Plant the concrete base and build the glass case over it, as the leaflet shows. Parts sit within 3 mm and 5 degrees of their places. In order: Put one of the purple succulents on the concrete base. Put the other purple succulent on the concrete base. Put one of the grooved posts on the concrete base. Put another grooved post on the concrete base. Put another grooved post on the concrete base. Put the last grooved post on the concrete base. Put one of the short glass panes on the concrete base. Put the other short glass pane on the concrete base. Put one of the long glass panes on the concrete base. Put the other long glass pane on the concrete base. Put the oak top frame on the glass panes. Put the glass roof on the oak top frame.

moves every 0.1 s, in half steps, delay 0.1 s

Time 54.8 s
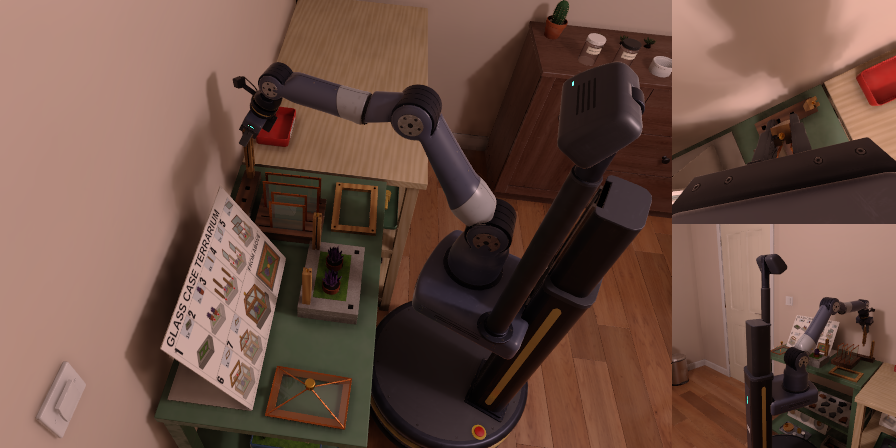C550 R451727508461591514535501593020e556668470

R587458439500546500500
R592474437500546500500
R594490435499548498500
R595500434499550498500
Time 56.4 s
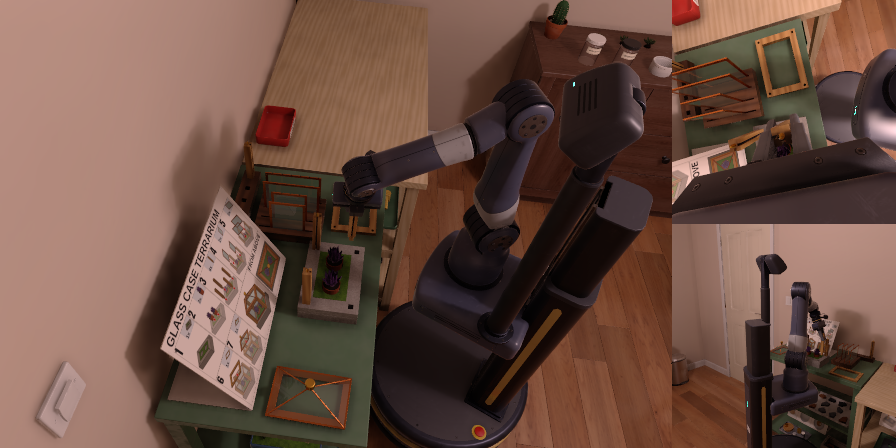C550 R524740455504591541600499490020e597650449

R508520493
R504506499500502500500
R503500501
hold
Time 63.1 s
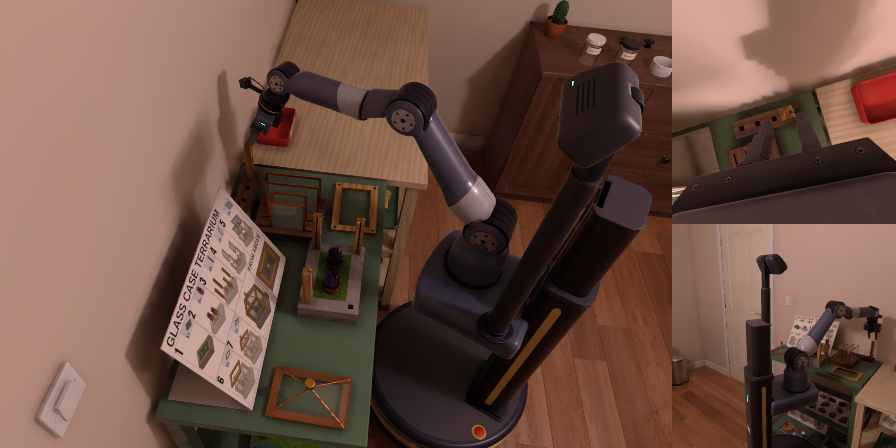C550 R449742524457590504512502599035e549678483

hold
R500498500
hold
R502498499
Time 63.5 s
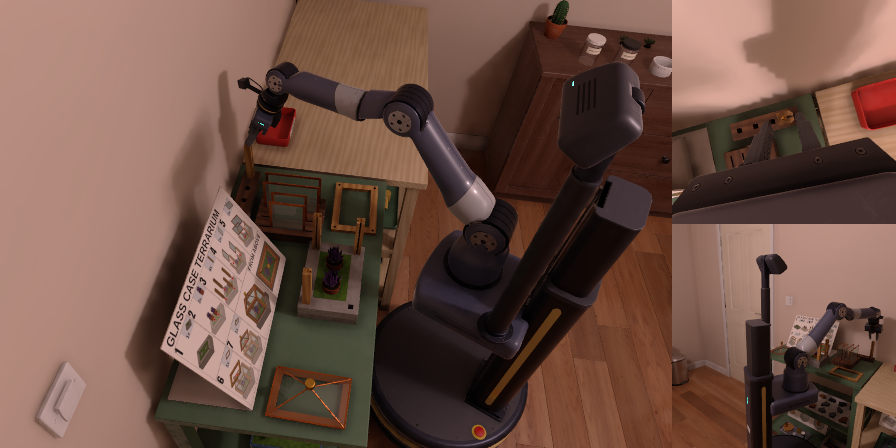C550 R448743525457590503512502599035e549679484

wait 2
R504498499
hold
R504496499
hold
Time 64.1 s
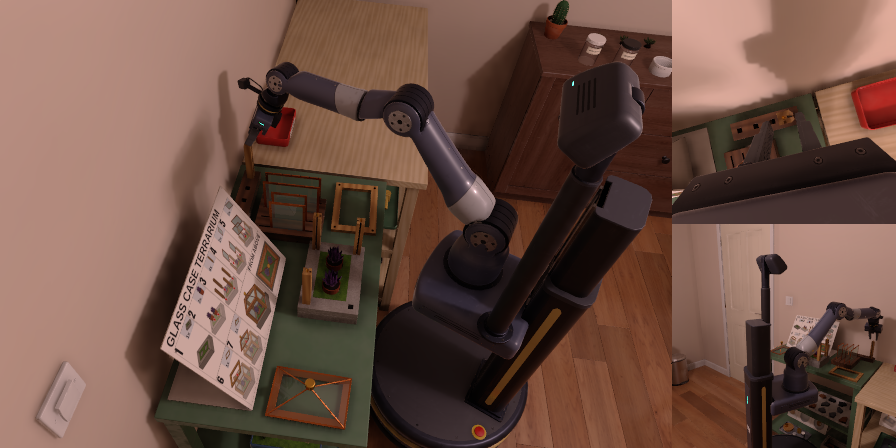C550 R449743525457590503512502599035e549679484

hold
hold
R497514499
R492528501
R487540500
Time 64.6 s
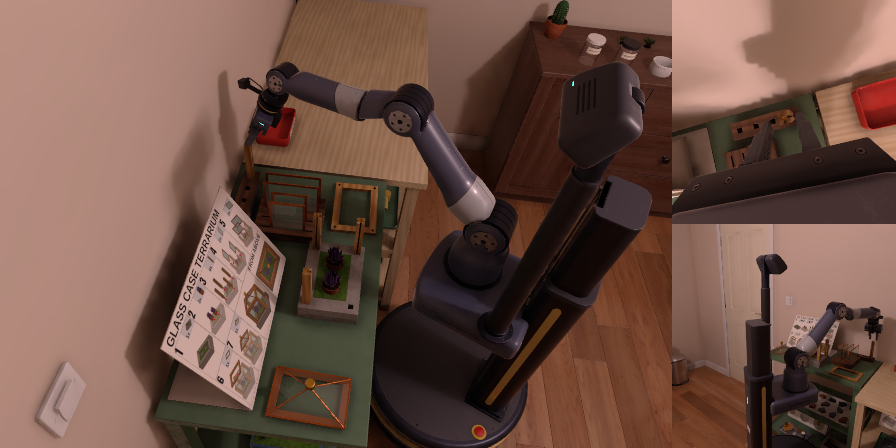C550 R448745525457590503512502599035e548680484

R488542502
R492542501
R492536501
R494528500
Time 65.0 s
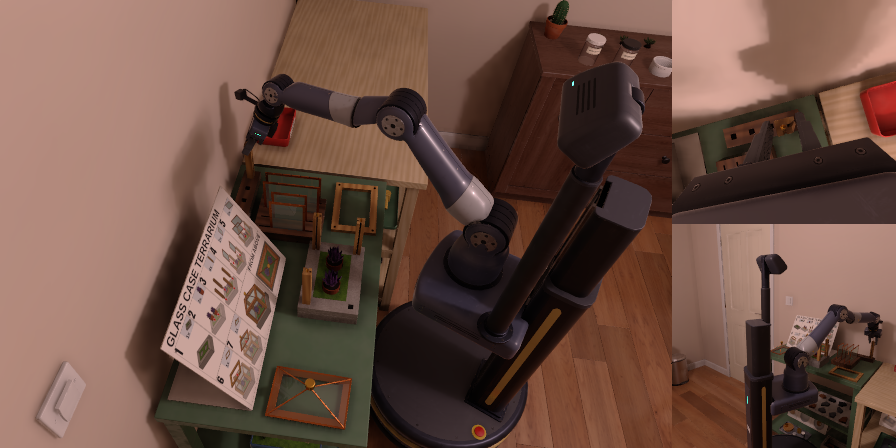C550 R445754525457590503512502599035e545684485

R496518501
R500508500
R502502499
hold
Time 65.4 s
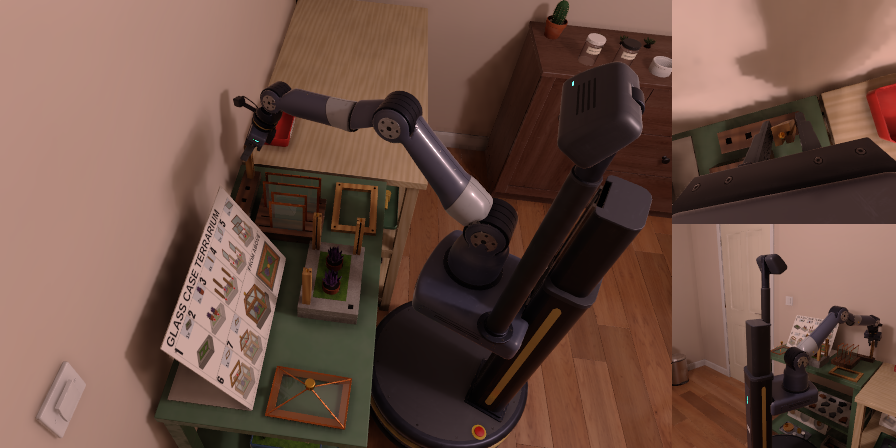C550 R444758525457590503512502599035e544685485

R503498501500498500465
hold
hold
hold
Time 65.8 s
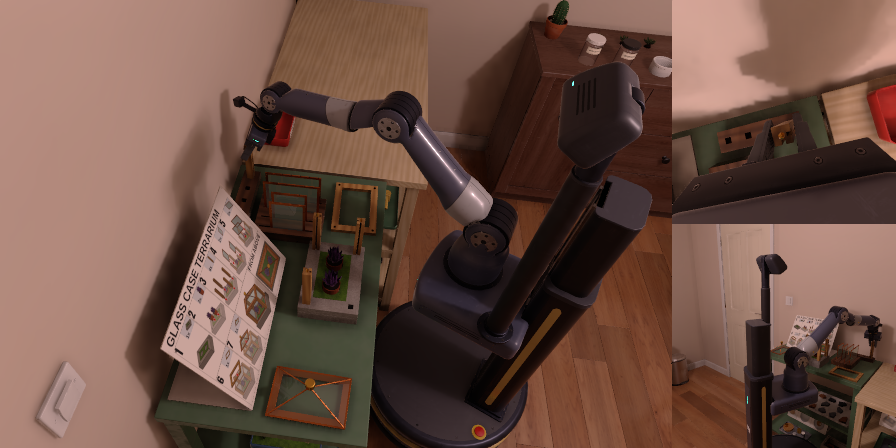C550 R444758525457590503511502599020e544686486

hold
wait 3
R502480499
R502464499
R504454499
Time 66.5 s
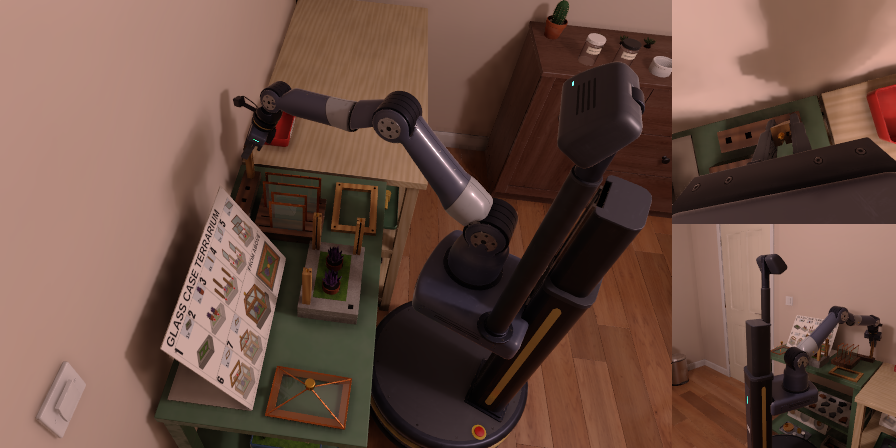C550 R444755525457590503511502599020e544685485

R506450498500498500500
R516430492500492500500
R529412481500486500500
R551410465500480500500
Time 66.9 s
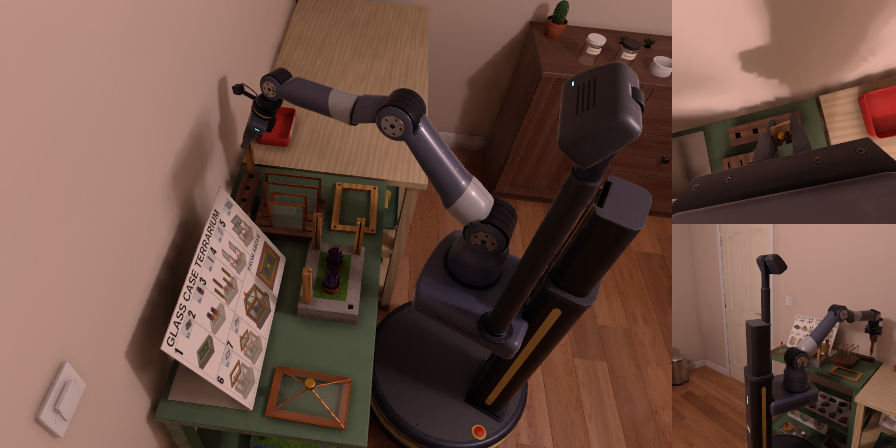C550 R446742524457590501507502600020e548679484

R565422451500476500500
R576434439500472500500
R582448433500470500500
R586458425500468500500
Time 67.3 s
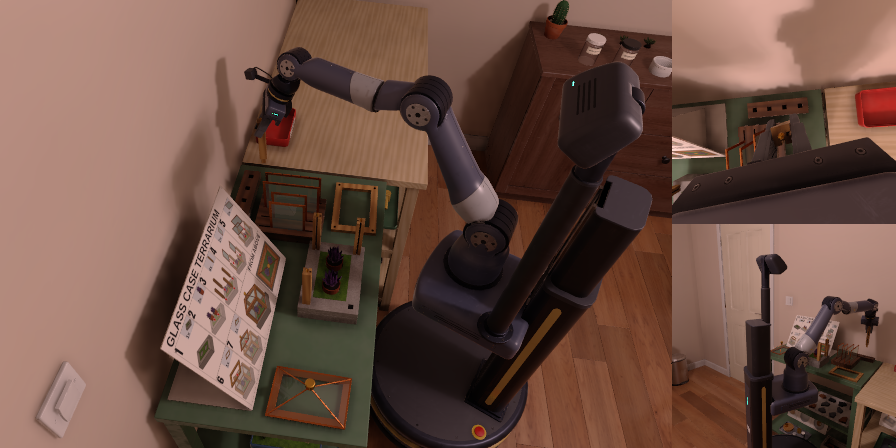C550 R460726513457590494488501599020e563665476

R587466422499466498500
R586474419499464498500
R587480416499462498500
R586486412499462498500
